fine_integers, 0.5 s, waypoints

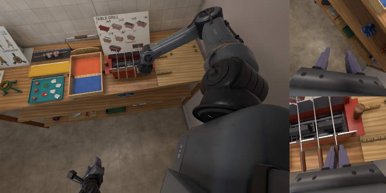R 374 -520 164, 25 -43 -87, -86 -51 0, 13. L 388 125 211, 43 -25 -87, -35 -93 10, 46. Base. Head -69 69. Camera 180 -52 933, 13 -34 -93, -93 -36 0
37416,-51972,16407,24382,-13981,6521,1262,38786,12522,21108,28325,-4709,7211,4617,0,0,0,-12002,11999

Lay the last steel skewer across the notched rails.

37364,-51885,14409,24349,-13968,6568,2262,38782,12544,21112,28327,-4710,7211,4617,5,-4,0,-12000,11999
